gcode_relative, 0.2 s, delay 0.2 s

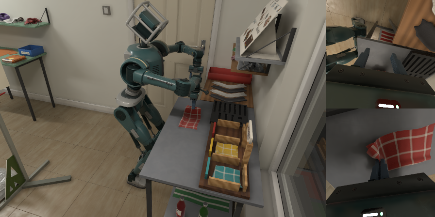R 393 2 815, 1 -11 -99, 2 -99 11, 3. L 347 260 903, 0 -17 -99, 100 1 0, 60. Base. Camera 573 -1355 1629, -24 82 -52, 95 30 2

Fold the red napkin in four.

T1 G91 G1 X0.0 Y-8.7 Z12.6 A2.1 B0.0 C0.3 S0.0
